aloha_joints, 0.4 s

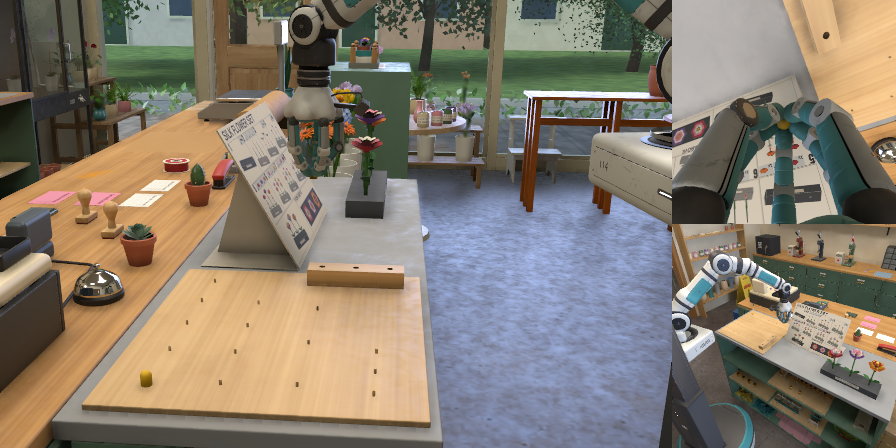R joints 35 42 82 1 56 -37, 573 -358 198, 0 1 -100, 100 3 0, 9, tips 0 -12 147, 12 -4 146, 7 10 147, -7 10 147, -12 -4 147. Torso joints 822. Base. Camera 656 960 484, -9 -95 -29, -100 9 1
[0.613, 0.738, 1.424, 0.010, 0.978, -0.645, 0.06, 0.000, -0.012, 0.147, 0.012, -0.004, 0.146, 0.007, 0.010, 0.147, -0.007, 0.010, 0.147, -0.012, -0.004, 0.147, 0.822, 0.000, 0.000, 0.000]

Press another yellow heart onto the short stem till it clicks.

[0.789, 0.801, 1.246, 0.002, 1.091, -0.717, 0.00, 0.000, 0.001, 0.139, -0.005, 0.002, 0.135, -0.005, -0.006, 0.135, 0.005, -0.007, 0.134, 0.007, 0.002, 0.135, 0.822, 0.000, 0.000, 0.000]
